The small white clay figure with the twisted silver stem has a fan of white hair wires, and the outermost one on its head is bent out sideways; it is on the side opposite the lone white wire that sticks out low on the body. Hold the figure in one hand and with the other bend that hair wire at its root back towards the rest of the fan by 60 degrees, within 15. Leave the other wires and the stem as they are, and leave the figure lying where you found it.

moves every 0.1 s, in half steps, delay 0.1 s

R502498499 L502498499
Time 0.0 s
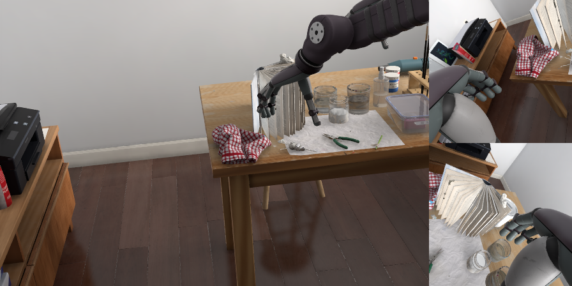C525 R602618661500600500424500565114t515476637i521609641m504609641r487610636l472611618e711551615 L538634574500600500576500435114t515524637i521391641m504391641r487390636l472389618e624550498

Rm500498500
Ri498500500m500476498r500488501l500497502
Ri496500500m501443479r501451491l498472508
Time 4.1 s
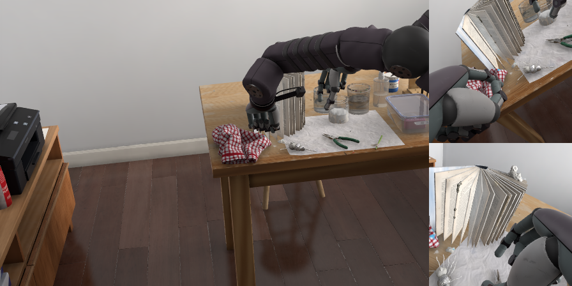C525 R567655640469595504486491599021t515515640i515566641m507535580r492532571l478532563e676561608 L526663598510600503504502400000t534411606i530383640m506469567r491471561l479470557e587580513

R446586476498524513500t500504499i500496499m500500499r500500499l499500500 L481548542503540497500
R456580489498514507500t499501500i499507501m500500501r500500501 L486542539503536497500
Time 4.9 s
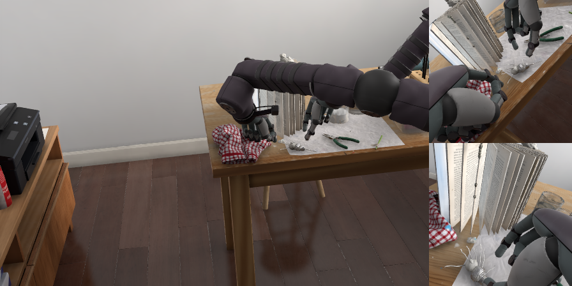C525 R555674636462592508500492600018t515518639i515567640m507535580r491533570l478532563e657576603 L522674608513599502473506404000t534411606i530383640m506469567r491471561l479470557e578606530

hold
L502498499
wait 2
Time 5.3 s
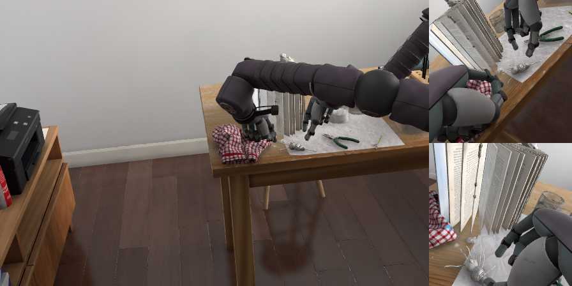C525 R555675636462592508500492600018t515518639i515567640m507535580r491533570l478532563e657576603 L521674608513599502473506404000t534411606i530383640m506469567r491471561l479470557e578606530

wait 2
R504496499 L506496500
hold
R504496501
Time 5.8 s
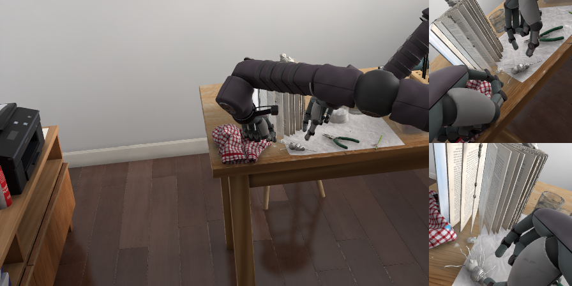C525 R555675636462592508500492600018t515518639i515567640m507535580r491533570l478532563e657576603 L522674608513599502473506404000t534411606i530383640m506469567r491471561l479470557e578606530

R504496501 L504496499
hold
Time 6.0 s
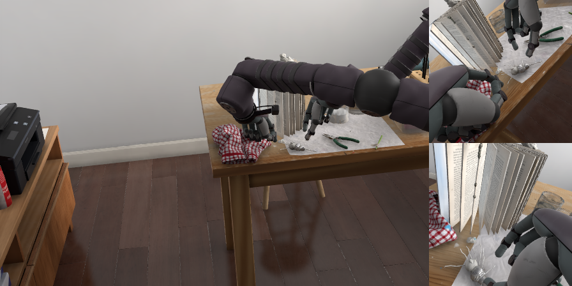C525 R555674636462592508500492600018t515518639i515567640m507535580r491533570l478532563e657576603 L522674608513599502473506404000t534411606i530383640m506469567r491471561l479470557e578606530

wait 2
R497510499 L507500502
R492524501e484524508 L511504507
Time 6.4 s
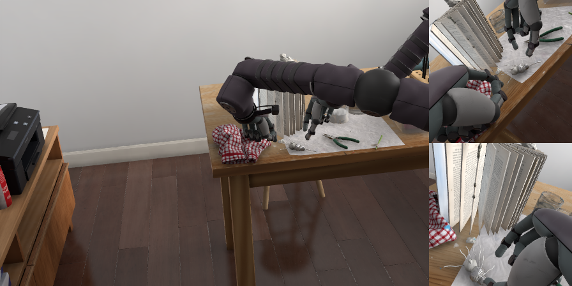C525 R556674636462592508500492600018t515518639i515567640m507535580r491533570l478532563e658576603 L522674608513599502473506404000t534411606i530383640m506469567r491471561l479470557e578606530

R487540500 L516510511
R484546503 L522514514
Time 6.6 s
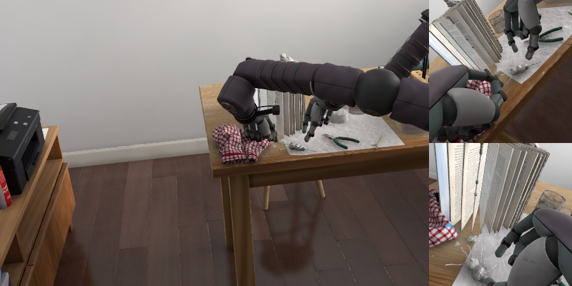C525 R555677636463592507500492600018t515518639i515567640m507535580r491533570l478532563e657577603 L523674608513599502473506404000t534411606i530383640m506469567r491471561l479470557e578606530

R484540503500500500500 L527516518
R488532502 L530518519
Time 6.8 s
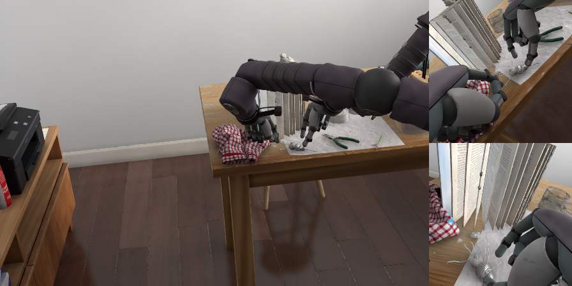C525 R553681636463592507500492600018t515518639i515567640m507535580r491533570l478532563e655580604 L524676609513599502473506404000t534411606i530383640m506469567r491471561l479470557e578605530

R492522503 L531520523
R496516501t500506500i500495500 L531522523498500501500
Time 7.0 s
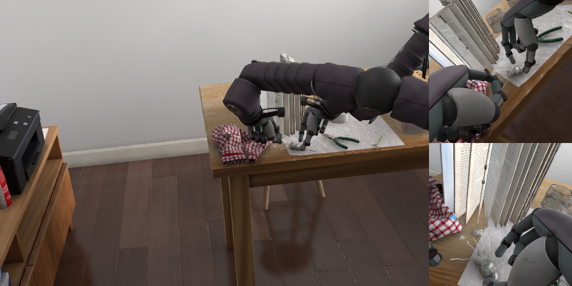C525 R552683637463593507500492600018t515518639i515567640m507535580r491533570l478532563e653583604 L526677611513599502473506404000t534411606i530383640m506469567r491471561l479470557e578605529

Rt500512500i500489500 L529526522
Ri500489500 L523528520
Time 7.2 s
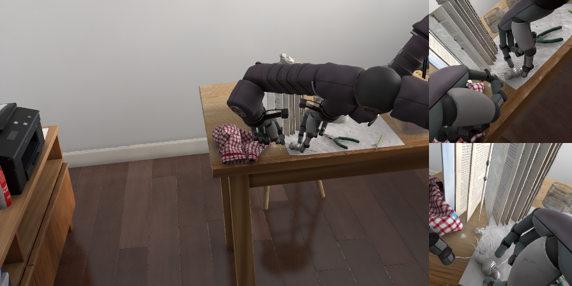C525 R551685637463593508500492600014t515520639i515564640m507535580r491533570l478532563e652584604 L529680613513599502473505404000t534411606i530383640m506469567r491471561l479470557e578604530

Rt500502500i500496500 L518532515
Rt501503499i501496498m500500499r500500499l500500499 L512530511
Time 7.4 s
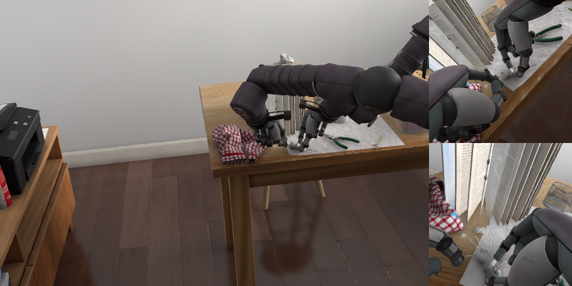C525 R551685637463593508500492600007t515526640i514560641m507535580r491533570l478532563e651584604 L530682615513599501473505404000t534411606i530383640m506469567r491471561l479470557e578604530

R502500499t501508498i502491496m500500496r500500496l500500497 L508526506
R502500499t501513497i502488495 L506518504
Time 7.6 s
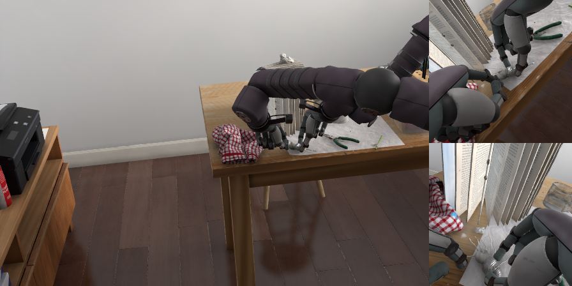C525 R551685637463593508500492600007t515525639i515559640m507535579r491533570l478532562e651584604 L531685615513599501473505404000t534411606i530383640m506469567r491471561l479470557e578606531

R502500499m500500496r500500496l500500497
R502502499t501513497i501487496m500500496r500501496l500501497
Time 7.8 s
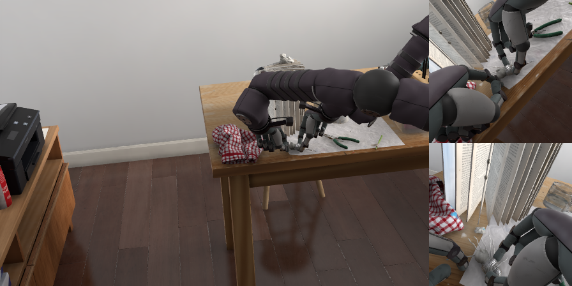C525 R551685637463593508500492600005t515526639i516558640m507535576r491533567l478532560e651584604 L531687616513599501473505404000t534411606i530383640m506469567r491471561l479470557e578606531

Rm500500496l500501497
Rt501513497m500500496r500501497l500501497 L502498499
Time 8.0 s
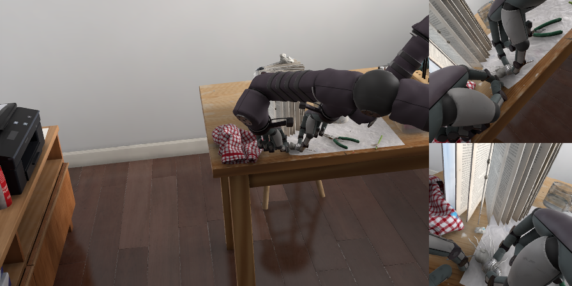C525 R551685637463592508500492600005t515526639i515558640m507535574r491533564l478532558e651585604 L531687616513599501473505404000t534411606i530383640m506469567r491471561l479470557e578607531

Rm500500496r500501497l500501497
hold
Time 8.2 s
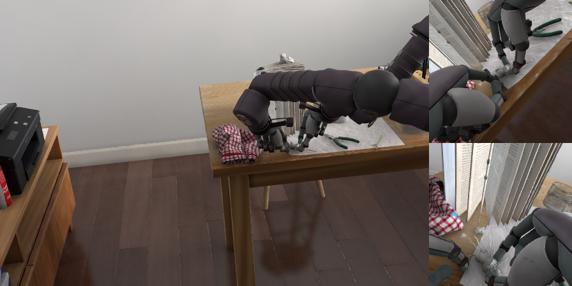C525 R551685637463592508500492600005t515526639i515558640m507535571r491534563l478533556e651585604 L531687616513599501473505404000t534411606i530383640m506469567r491471561l479470557e578607531

Rm500501496r500501497l500501497
hold
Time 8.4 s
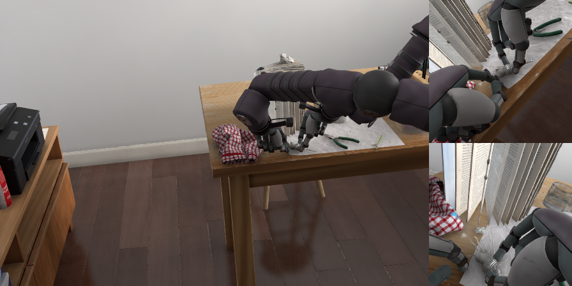C525 R551685637463592508500492600005t515526639i515558640m507535569r491534561l478533555e651585604 L531687616513599501473505404000t534411606i530383640m506469567r491471561l479470557e578607531

Rr499501497l499501498 L501498502
Rm500502498r499502498l499501499 L495496504
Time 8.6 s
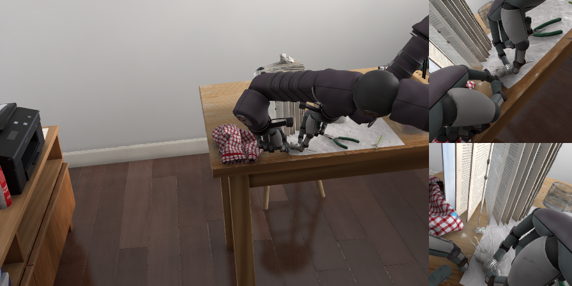C525 R551685637463592508500492600005t515526639i515558640m507536567r491535559l478534553e651585604 L531687616513599501473505404000t534411606i530383640m506469567r491471561l479470557e578607531

L492496507
R503502501500498500500 L487496511
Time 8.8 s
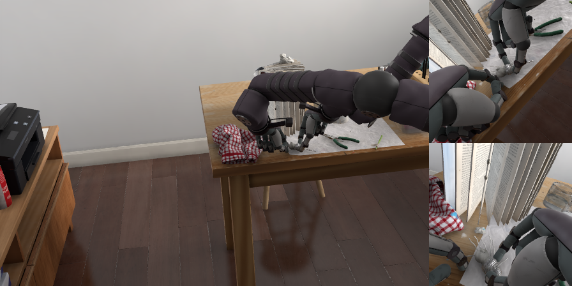C525 R551685637463592508500492600006t515526639i515558640m507537566r491536558l477535552e651585604 L531687616513599501473505404000t534411606i530383640m506469567r491471561l479470557e578607532

R503502501500496500500 L487496513
R503502501500494500500 L488496515
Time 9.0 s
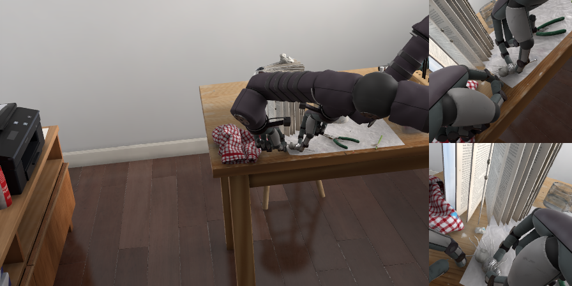C525 R551685637463592508500492600006t516527639i515558640m507538565r490537557l477535552e651585604 L530687617513599501473505404000t534411606i530383640m506469567r491471561l479470557e578609533

R503502501500492500500 L491496516
L492496520i499498500
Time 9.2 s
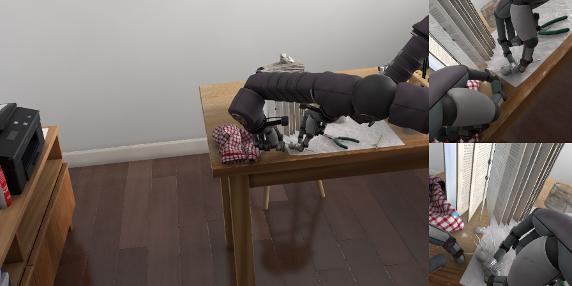C525 R551685637462592507498492600006t516527639i515558640m507538565r490537557l477535552e652584604 L528687618513599501473505404000t534411606i530384640m506469567r491471561l479470557e578611535

R502502499500494500500 L496498518
R502502499500494500500 L498498518
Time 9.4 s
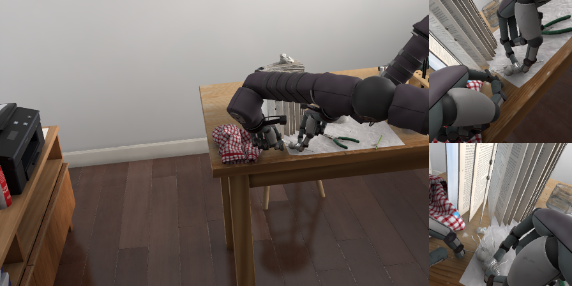C525 R551685637462592506497492600006t517527639i515558640m507538565r490537557l477535552e652584604 L527687620513599501473505404000t534411606i530384641m506469567r491471561l479470557e579612538

L501498516
R504502499500494500500 L501496516i500497499
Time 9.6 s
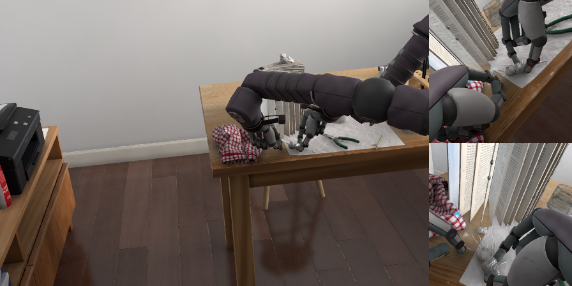C525 R551685637462592506495492600006t517527639i515558640m507538565r490537557l477535552e652584604 L527687621513599501473505404000t534411606i529384641m506469567r491471561l479470557e579614540

L504498513
Rt498512496i502487495l500501499 L503496509
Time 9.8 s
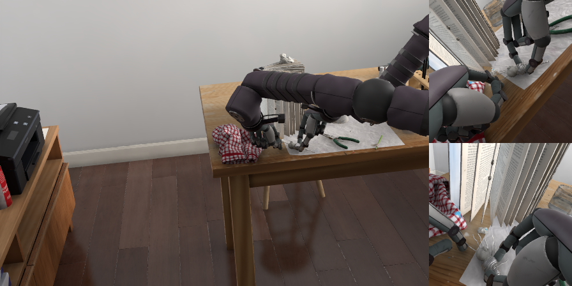C525 R551685637462592506494491599006t517527639i515558640m507538565r490537557l477535552e652584605 L527687622513599501473505404000t534411606i529384641m506469567r491471561l479470557e580615542

R502502499 L504496507i500496498
hold
